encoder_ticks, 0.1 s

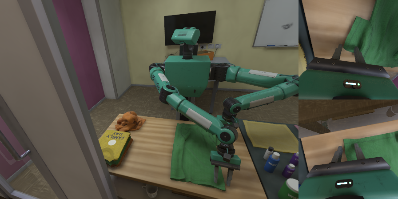R joints 87 -22 -106 35 -105 67 -116, 749 204 822, 45 -3 -89, -1 -100 3, 40. L joints 92 62 -104 129 -96 77 -113, 439 253 826, 0 -6 -100, -1 -100 6, 40. Torso joints 542. Base. Camera 1184 41 1458, -83 -28 -48, -28 96 -7
3037,1801,844,2451,856,2811,729,40,3091,2748,868,3513,953,2920,764,40,542,0,0,2048

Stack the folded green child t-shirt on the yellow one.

3032,1798,842,2443,855,2807,726,40,3085,2748,865,3511,946,2916,764,40,542,0,0,2048
